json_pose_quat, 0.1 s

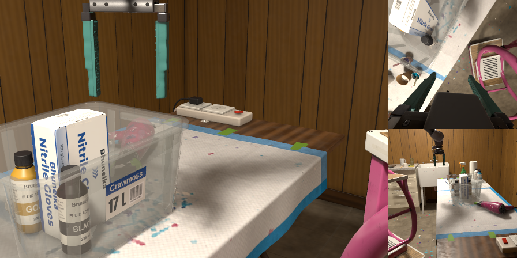R 401 499 312, -4 1 -100, -32 -95 0, 80. Camera -198 526 442, 94 -18 -30, -19 -98 0
{"arm": {"position": [0.401, 0.499, 0.312], "rotation": [0.002, -0.986, 0.164, 0.022], "gripper": 0.080}}

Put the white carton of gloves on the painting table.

{"arm": {"position": [0.451, 0.519, 0.310], "rotation": [0.008, -0.974, 0.224, 0.031]}}
